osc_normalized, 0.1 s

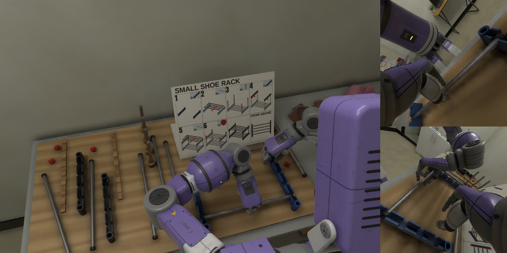R 469 -112 106, 0 0 -100, 1 100 0, 16, tips 15 25 124, 15 68 126, 6 43 74, -10 41 66. L 347 17 46, 0 -27 -96, 100 -2 0, 12, tips 15 -28 125, 15 -66 126, 7 -44 68, -10 -39 63. Base. Camera 18 352 982, 60 -19 -77, -26 -96 3

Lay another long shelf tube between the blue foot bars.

[0.000, 0.000, 0.000, 0.000, 0.000, 0.000, 0.68, 0.000, 0.000, 0.000, 0.000, 0.000, 0.000, 0.000, 0.000, 0.000, 0.000, 0.000, 0.000, 0.000, 0.000, 0.000, 0.000, 0.000, 0.000, 0.75, 0.000, 0.000, 0.000, 0.000, 0.000, 0.000, -0.006, -0.002, 0.009, 0.000, 0.000, 0.000, 0.000, 0.000, 0.000]
